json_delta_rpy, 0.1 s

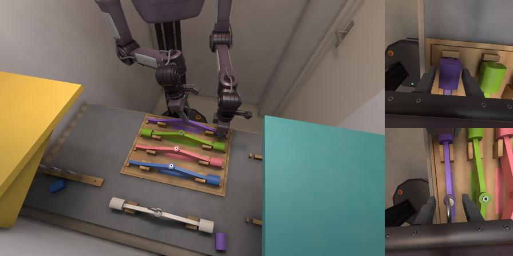R 409 -28 999, 13 24 -96, 89 -46 0, 48. L 483 114 912, -1 0 -100, 88 -47 -1, 48. Base. Camera 852 -120 1595, -52 14 -84, 27 96 -1

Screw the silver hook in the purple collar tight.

{"left": {"position": {"x": -0.2, "y": 0.4, "z": 6.9}}}
